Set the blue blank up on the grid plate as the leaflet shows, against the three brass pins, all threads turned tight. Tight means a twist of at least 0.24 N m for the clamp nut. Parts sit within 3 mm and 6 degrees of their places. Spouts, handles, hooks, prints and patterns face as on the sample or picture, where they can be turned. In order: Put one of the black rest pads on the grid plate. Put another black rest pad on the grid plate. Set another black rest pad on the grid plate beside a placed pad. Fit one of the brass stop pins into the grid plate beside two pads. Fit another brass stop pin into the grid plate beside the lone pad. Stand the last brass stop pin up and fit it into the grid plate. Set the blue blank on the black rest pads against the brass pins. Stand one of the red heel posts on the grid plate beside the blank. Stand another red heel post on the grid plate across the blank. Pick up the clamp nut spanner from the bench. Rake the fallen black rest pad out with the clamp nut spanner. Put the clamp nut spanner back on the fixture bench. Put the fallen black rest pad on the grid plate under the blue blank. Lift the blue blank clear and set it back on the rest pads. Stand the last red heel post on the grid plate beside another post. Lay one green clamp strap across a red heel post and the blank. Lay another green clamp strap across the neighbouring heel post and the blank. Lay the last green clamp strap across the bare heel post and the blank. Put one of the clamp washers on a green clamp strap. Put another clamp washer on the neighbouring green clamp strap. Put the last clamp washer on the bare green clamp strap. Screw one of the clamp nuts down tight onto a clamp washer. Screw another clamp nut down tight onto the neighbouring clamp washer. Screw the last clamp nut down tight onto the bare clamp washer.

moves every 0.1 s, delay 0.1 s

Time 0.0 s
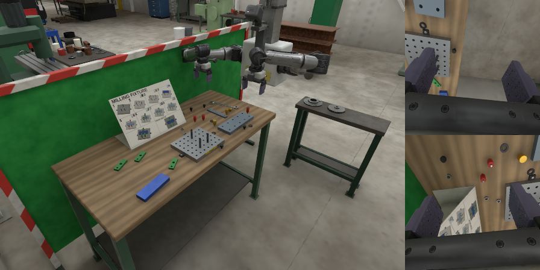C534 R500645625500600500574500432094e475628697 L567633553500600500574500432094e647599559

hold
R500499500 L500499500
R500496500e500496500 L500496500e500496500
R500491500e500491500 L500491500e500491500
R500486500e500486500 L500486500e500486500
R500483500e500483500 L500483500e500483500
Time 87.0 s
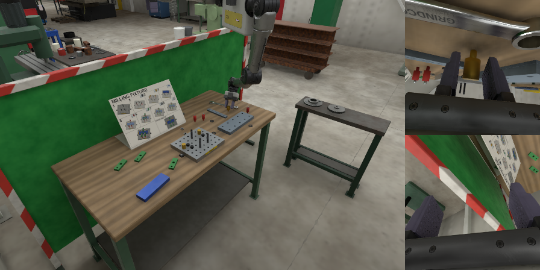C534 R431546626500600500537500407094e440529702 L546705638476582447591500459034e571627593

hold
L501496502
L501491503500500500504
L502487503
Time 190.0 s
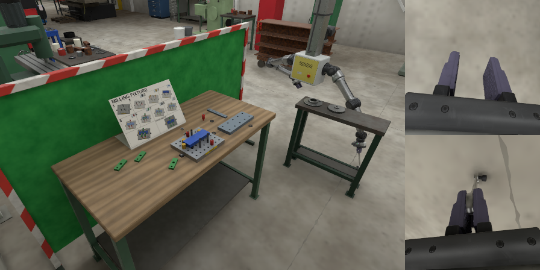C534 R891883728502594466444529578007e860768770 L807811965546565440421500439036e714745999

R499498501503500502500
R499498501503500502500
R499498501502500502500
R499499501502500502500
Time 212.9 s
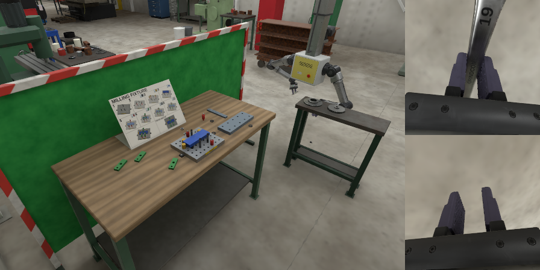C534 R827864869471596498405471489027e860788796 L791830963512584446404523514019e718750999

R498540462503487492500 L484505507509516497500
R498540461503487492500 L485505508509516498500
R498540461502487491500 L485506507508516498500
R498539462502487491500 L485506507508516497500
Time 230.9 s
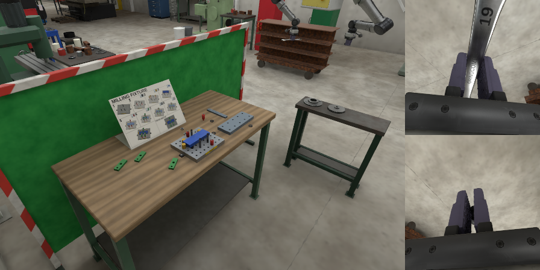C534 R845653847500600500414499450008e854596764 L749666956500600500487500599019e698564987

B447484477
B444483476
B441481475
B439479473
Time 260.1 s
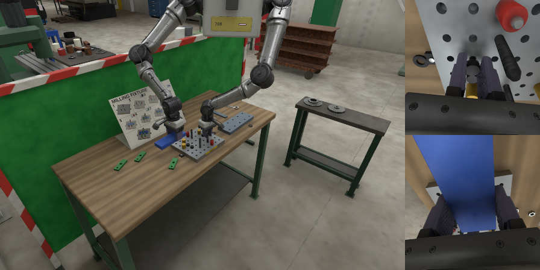C534 R463679512501600500426500567056e420592569 L506701546500600500421500439019e573608540

L500504500
L500504500
L500505500500500500510
L500503500500500500508
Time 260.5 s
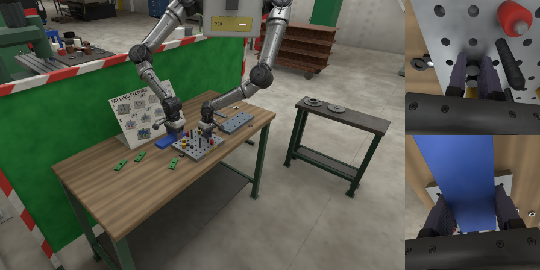C534 R463679512501600500426500567056e420592569 L506703546500600500421500439019e572609541

R500498499 L500501500
L500501500
hold
hold
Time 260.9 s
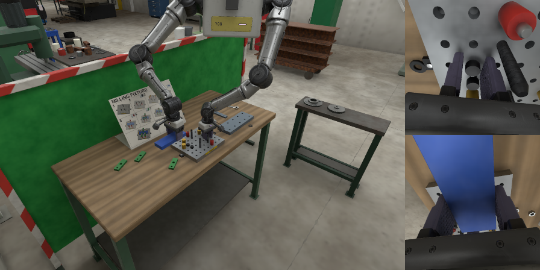C534 R463679512501600500426500567056e420592569 L506704546500600500421500439027e571609542

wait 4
L499500499
hold
hold
hold
L500493499
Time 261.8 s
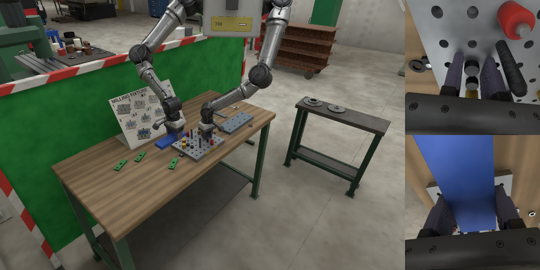C534 R463679512501600500426500567056e420592569 L506704545500600500421500439027e571609542

L500485499
R501495500 L500474499
R503493503 L501467499
R509496509 L509469497
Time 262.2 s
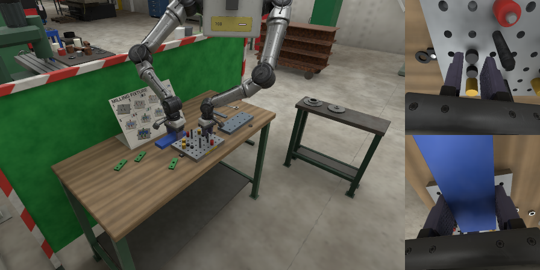C534 R463677513501600500426500567056e419591569 L506694545499600500421499439027e576606536

R518501517 L519475494e523488479
R528505525 L534483491e533488479
R534507530 L545488487
R537508534 L552490485
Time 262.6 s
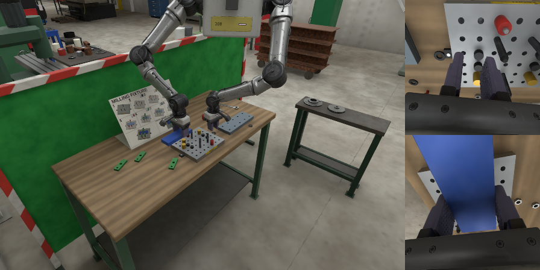C534 R474679523500600500426500567056e421595572 L519685542499600500421499439027e590601527

R536509535 L552490485
R536508534 L552491485
R535508533 L552491485
R529509528500500500500 L553491485
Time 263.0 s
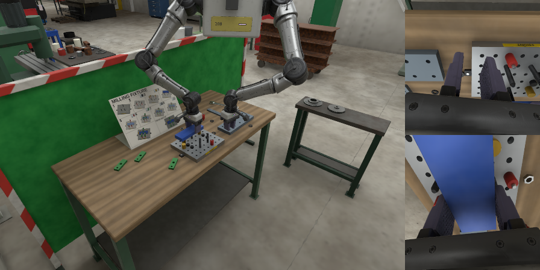C534 R490684538500600500426500567056e426602576 L542681535499600500421500439027e612595523

R521510521 L551491485e545478496
R511515510 L551490485500500499500
R504519503500500500500 L551490485
R501518501 L548492486
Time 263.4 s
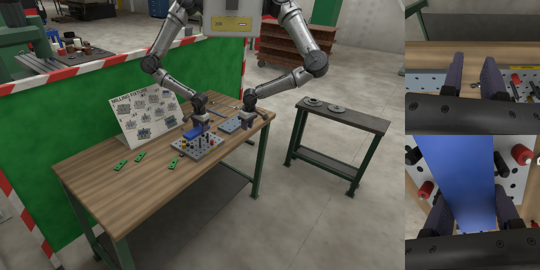C534 R496691543501600501426500567056e432607578 L564677529500600500421500439027e632585522

R500513500 L543492488
R499506499 L531494491
L519497494
L507499497
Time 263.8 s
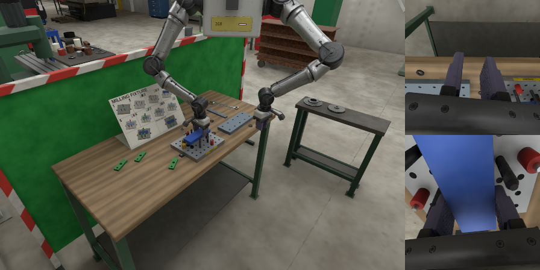C534 R496695543501600501426500567056e433608578 L578674525500600500421500439027e644579525

hold
L500500500
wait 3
R499499500
R499501500
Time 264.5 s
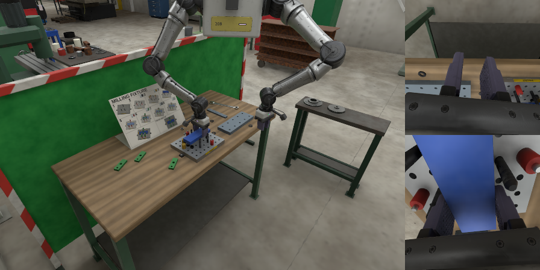C534 R496695543501600501426500567056e433608578 L579674525500600500421500439027e644578525

R499503500
R499503500
R500503500
R500504500
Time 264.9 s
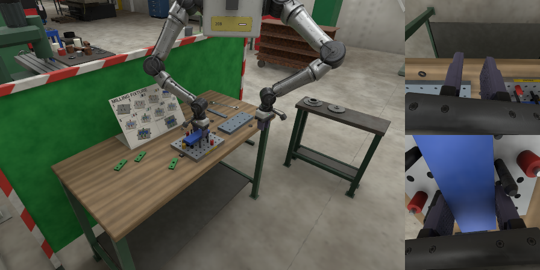C534 R495697544501600501426500567056e434608578 L579674525500600500421500439027e644578525

R500504500
R500503500
R500503499
R500504499
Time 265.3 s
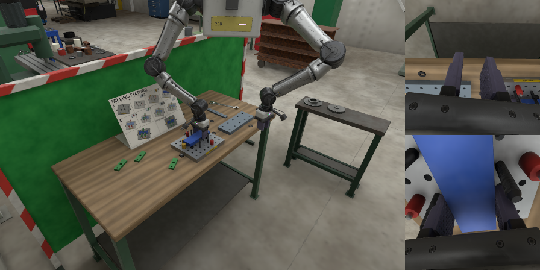C534 R496699544501600501426500567056e435609578 L579674525500600500421500439027e644578525

R498503499
R497500500
R497501500500500500510
R498501500500500500506
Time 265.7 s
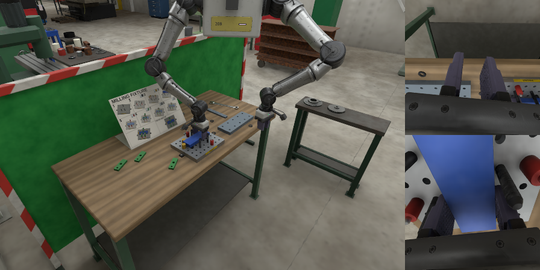C534 R495700544501600501426500567056e435609578 L579674525500600500421500439027e644578525

hold
hold
hold
R500500500
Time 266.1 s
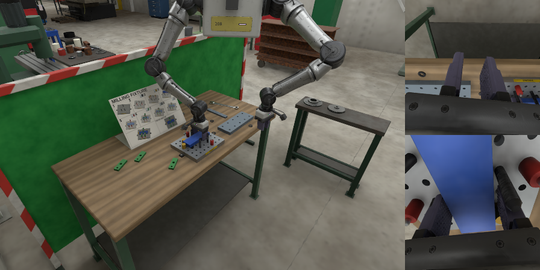C534 R494700544501600501426500567062e435609578 L579674525500600500421500439027e644578525

hold
hold
R500494500
R500486501
R500478503
